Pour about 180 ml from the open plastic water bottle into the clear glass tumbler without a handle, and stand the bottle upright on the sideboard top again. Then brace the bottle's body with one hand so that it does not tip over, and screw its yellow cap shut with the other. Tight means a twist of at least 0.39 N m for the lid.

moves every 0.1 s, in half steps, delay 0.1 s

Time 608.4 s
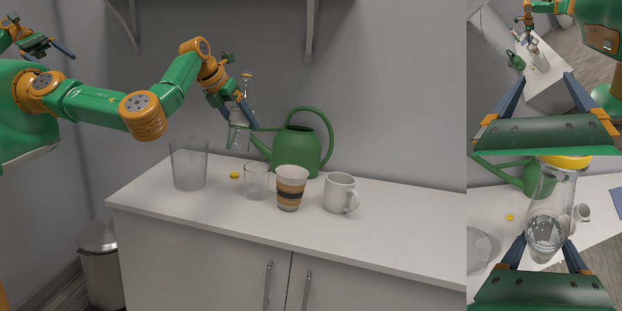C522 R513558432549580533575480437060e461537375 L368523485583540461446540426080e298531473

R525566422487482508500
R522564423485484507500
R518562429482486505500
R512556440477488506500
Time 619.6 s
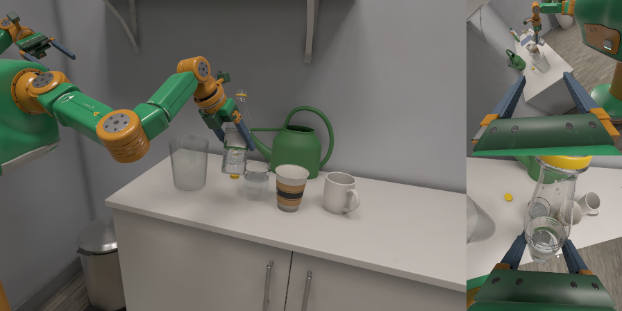C522 R505562429547581536579480441060e457540369 L368523485583540461446540426080e298531473

R437444566514512498500
R437444566512512496500
R434450566513512495500
R433458565515512496500
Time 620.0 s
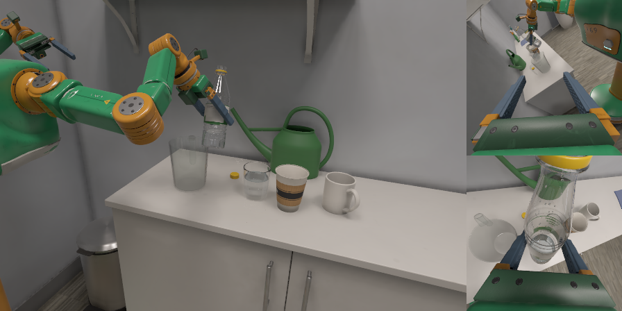C522 R491550443554575538571483432060e462532377 L368523485583540461446540426080e298531473

R431470567514510498500
R429482570511510498500
R428492572511512495500
R425500572511510495500e496444593
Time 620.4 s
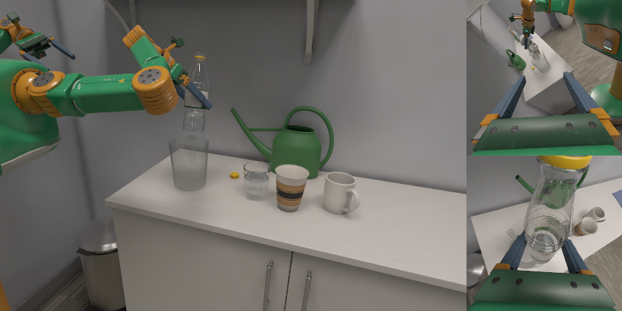C522 R477545458561570539563487424060e466521395 L368523485583540461446540426080e298531473

R425506572511510498500
R425506569511510498500
R426512568512510496500e460454596
R435520562512510496500e446450584
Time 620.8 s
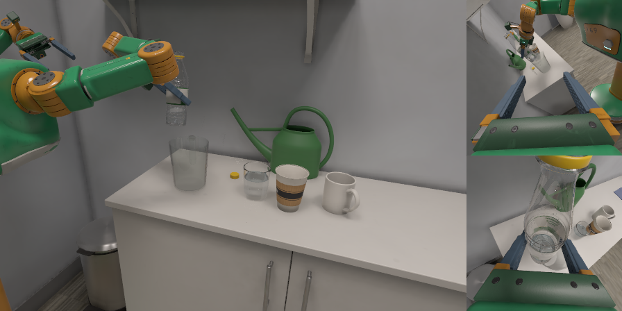C522 R461547474566564539556492417060e459510417 L368523485583540461446540426080e298531473

R448534549511508498500e448470571
R460550536508508499500
R476570520507506497500
R489586509506504499500
